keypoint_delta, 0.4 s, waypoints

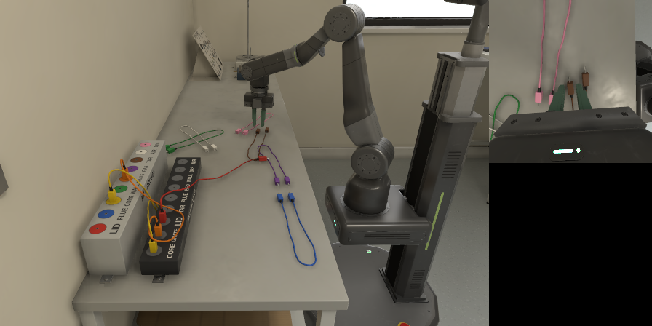R 56 528 1352, 0 100 1, 98 0 -22, 22. Base. Camera 567, 0 46 89, 100 0 0

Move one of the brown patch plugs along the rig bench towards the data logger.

R499524491500500500500499499 B500500500
